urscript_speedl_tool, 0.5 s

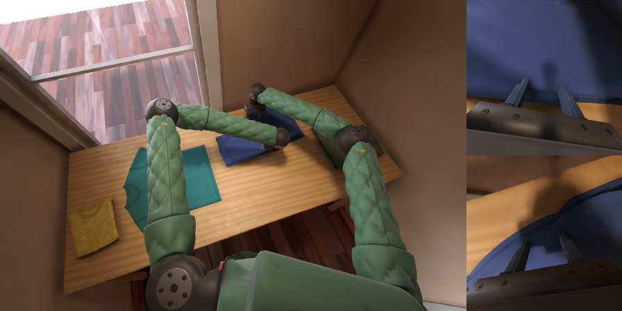R 120 983 778, 0 100 0, 96 0 29, 60. L 185 979 584, -12 93 35, 95 0 32, 58. Base. Camera 1001, 0 88 47, 100 0 0

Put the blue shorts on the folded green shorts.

speedl(in_tool([0.000, -0.001, 0.008, 0.00, 0.00, 0.00]), a=5) # right
rq_move(117) # right
speedl(in_tool([-0.001, 0.001, 0.010, 0.00, 0.00, 0.00]), a=5) # left
rq_move(120) # left
set_base([0.000, 0.000, 0.000])
